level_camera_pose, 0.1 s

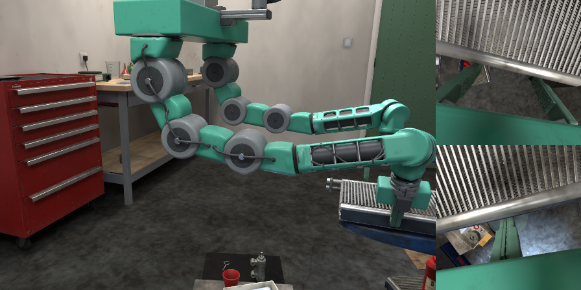R 463 426 807, 11 95 30, 94 0 -35, 0. L 549 412 1043, -11 95 -29, -94 0 35, 104. Base. Camera 830, 0 26 97, 100 -1 0
R616606452511595530594500465000 L637603511489595471406500535104 B500500500

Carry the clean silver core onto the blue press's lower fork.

R618608454512594532594500466000 L638605507488594468406500535104
